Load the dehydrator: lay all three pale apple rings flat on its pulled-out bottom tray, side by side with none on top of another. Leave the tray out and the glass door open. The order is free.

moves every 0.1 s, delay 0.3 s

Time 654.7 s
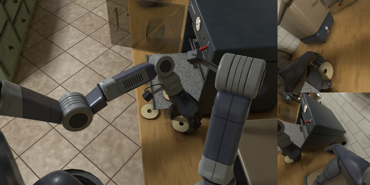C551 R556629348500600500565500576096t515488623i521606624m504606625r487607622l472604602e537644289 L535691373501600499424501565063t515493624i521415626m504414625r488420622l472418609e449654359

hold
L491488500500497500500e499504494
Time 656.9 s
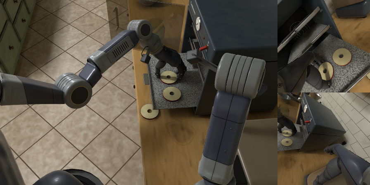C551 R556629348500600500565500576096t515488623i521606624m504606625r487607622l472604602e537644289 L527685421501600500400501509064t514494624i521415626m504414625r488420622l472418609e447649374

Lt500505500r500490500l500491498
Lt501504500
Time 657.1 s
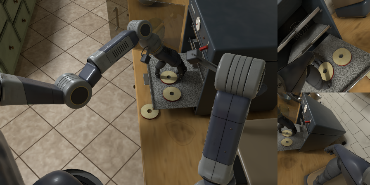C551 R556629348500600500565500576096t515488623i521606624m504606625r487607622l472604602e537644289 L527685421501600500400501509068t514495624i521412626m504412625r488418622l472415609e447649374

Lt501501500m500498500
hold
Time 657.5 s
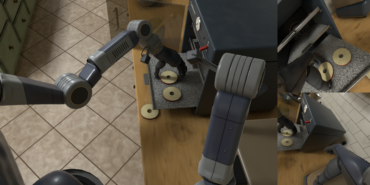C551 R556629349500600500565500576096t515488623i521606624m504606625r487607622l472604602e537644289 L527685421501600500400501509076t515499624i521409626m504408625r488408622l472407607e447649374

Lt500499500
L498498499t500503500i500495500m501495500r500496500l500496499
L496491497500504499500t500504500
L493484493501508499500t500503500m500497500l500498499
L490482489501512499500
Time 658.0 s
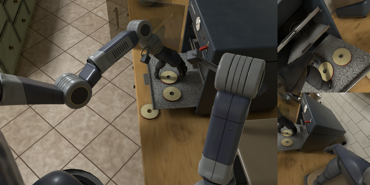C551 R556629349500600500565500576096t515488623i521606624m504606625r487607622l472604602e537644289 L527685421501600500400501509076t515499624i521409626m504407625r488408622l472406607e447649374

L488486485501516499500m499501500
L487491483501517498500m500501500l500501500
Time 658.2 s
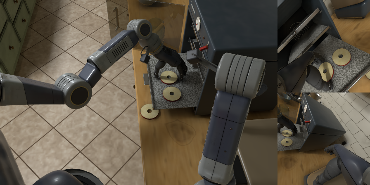C551 R556629349500600500565500576096t515488623i521606624m504606625r487607622l472604602e537644289 L526682420502600500401502513083t515502624i521404626m505403625r488405622l472403606e447649374

L486493483501517498500l501501501
L486494482501517499500
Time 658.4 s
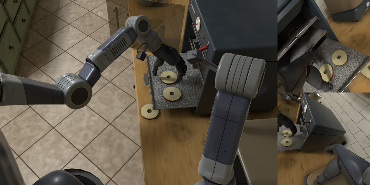C551 R556629348500600500565500576096t515488623i521606624m504606625r487607622l472604602e537644289 L524679418503600501403502524084t515502624i521404626m504403625r488404622l472404606e446650374

L486496482501517499500
L485498482501517499500l500499500e500502496
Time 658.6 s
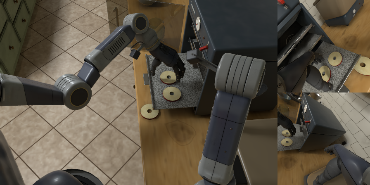C551 R556629348500600500565500576096t515488623i521606624m504606625r487607622l472604602e537644289 L521677413505600502408504539083t515503624i521404626m504404625r488404622l472404606e446651373

L485498482501517499500
L486499482501517499500
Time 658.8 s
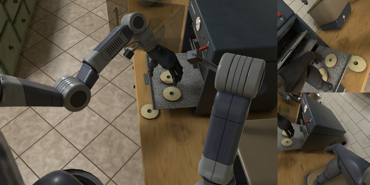C551 R556629349500600500565500576096t515488623i521606624m504606625r487607622l472604602e537644289 L519676410505600502412504548083t515503624i521404626m504404625r488404622l473404607e445652373

L486501482501517499500
L486501482501517499500
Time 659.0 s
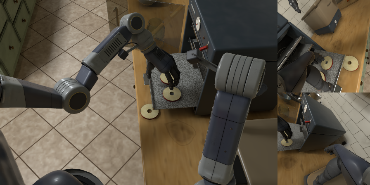C551 R556629349500600500565500576096t515488623i521606624m504606625r487607622l472604602e537644289 L516676406507600503420504559083t515503624i521404626m504404625r488404622l473404607e445653371

L486503482501517499500
L486505482501517499500
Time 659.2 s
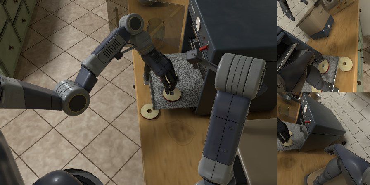C551 R556629348500600500565500576096t515488623i521606624m504606625r487607622l472604602e537644289 L513676402508600503428504570083t515503624i521404626m504404625r488404622l473405607e444655370

L487507483501517499500
L488510485501517498500
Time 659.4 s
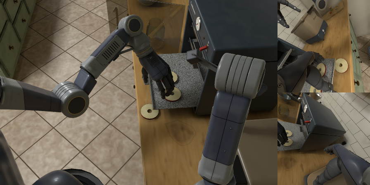C551 R556629349500600500565500576096t515488623i521606624m504606625r487607622l472604602e537644289 L511676398510600503438504578083t515503624i521404626m504404625r488404622l473405607e443656370

L490514488501517499500
L494518492501517499500
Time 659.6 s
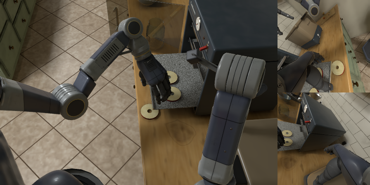C551 R556629348500600500565500576096t515488623i521606624m504606625r487607622l472604602e537644289 L508678394511599503449503586083t515503624i521404626m504404625r488404622l473405607e442658369

L497521496501516499500
L498520498500512499500
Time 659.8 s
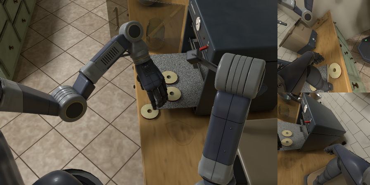C551 R556629348500600500565500576096t515488623i521606624m504606625r487607622l472604602e537644289 L506680390513599502461503592083t515503624i521404626m504404625r488404622l473405607e441659368

L499516499500507499500
L499509500
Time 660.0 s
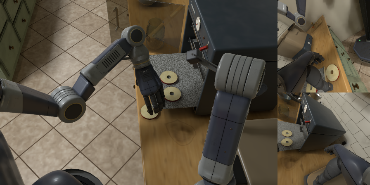C551 R556629348500600500565500576096t515488623i521606624m504606625r487607622l472604602e537644289 L505685389513599501474502596083t515503624i521404626m504404625r488404622l473405607e441659369

L499502500500501500500
hold
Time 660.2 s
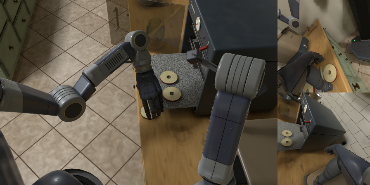C551 R556629349500600500565500576096t515488623i521606624m504606625r487607622l472604602e537644289 L505689389514599500481503598083t515503624i521404626m504404625r488404622l473405607e441659370

hold
L499505500
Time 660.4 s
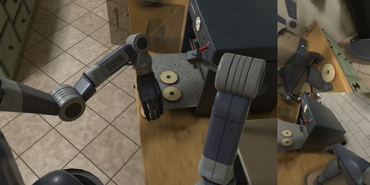C551 R556629349500600500565500576096t515488623i521606624m504606625r487607622l472604602e537644289 L505691389514599500483502598083t515503624i521404626m504404625r488404622l473405607e441658370

L500511500
L500511500
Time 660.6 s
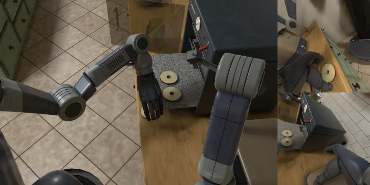C551 R556629348500600500565500576096t515488623i521606624m504606625r487607622l472604602e537644289 L505691389514599500483502599083t515503624i521404626m504404625r488404622l473405607e441658370

L499508500
L499505500
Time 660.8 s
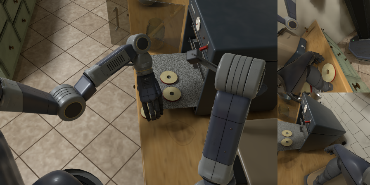C551 R556629348500600500565500576096t515488623i521606624m504606625r487607622l472604602e537644289 L506692389514599500483502599083t515503624i521404626m504404625r488404622l473405607e441659370

L499503500
hold
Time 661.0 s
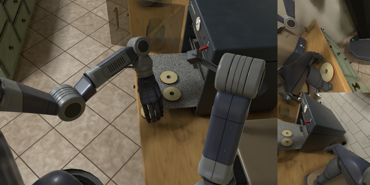C551 R556629349500600500565500576096t515488623i521606624m504606625r487607622l472604602e537644289 L506695389514599500483502599083t515503624i521404626m504404625r488404622l473405607e440659370

hold
Lt500496500i500503500m500504500r500503500l500504502
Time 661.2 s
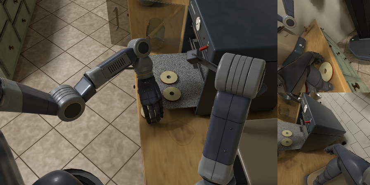C551 R556629348500600500565500576096t515488623i521606624m504606625r487607622l472604602e537644289 L506696389514599500483502599083t515503624i521404626m504404625r488404622l473405607e440659370

Lt500488500i500511500m500512500r500511500l500511502
Lt500488500i500511500m500512500r500511500l500511502
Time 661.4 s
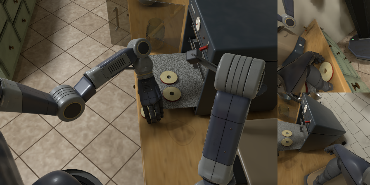C551 R556629348500600500565500576096t515488623i521606624m504606625r487607622l472604602e537644289 L506696389514599500483502599083t515503624i521404626m504404625r488404622l473405607e440659370

L498501499t500487500i500511500m500511500r500511500
Lt500489500i500504500m500505500r500505500l500503500
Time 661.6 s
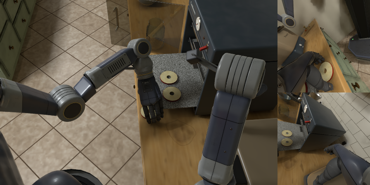C551 R556629349500600500565500576096t515488623i521606624m504606625r487607622l472604602e537644289 L506696389514599501483502599077t515501624i521408626m504409625r488409622l473410609e440659370

Lt501500500i500505500m500499500r500504500
Lt501497501i500501500m500501500r500503500l500502500
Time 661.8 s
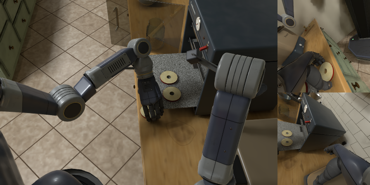C551 R556629349500600500565500576096t515488623i521606624m504606625r487607622l472604602e537644289 L506696389514599500483502599064t514495624i521415626m504416625r488416622l473416609e440659370

L498502499500500500500t501495501i500502500m500503500
L498501500t501494500i500501500
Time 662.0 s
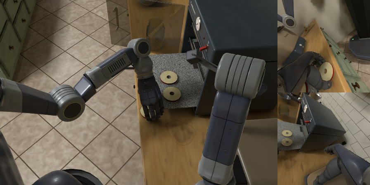C551 R556629348500600500565500576096t515488623i521606624m504606625r487607622l472604602e537644289 L506696389514599500483502599064t514495624i521416626m504415626r488419622l473418609e440659370

hold
L497500500m500502499
L493497498
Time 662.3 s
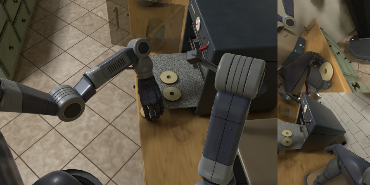C551 R556629348500600500565500576096t515488623i521606624m504606625r487607622l472604602e537644289 L506696389514599501483502599063t514494625i521416626m504416626r488421622l473419609e440659370

L487494495
L482490493
